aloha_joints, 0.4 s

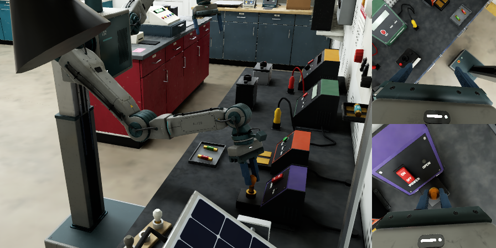R joints 50 8 59 -5 -90 -154, 807 -371 955, 31 -22 -93, -54 -84 2, 26. L joints 13 112 124 -58 64 -24, 442 388 1263, 32 -30 -90, -79 -61 -8, 110. Torso joints 795. Camera 940 -1378 1611, -30 86 -42, 94 33 0
[0.225, 1.962, 2.162, -1.021, 1.108, -0.418, 1.00, 0.874, 0.142, 1.030, -0.095, -1.565, -2.686, 0.24, 0.795]

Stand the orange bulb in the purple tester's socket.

[0.225, 1.962, 2.162, -1.021, 1.108, -0.417, 1.00, 0.863, 0.142, 1.019, -0.094, -1.544, -2.682, 0.20, 0.795]
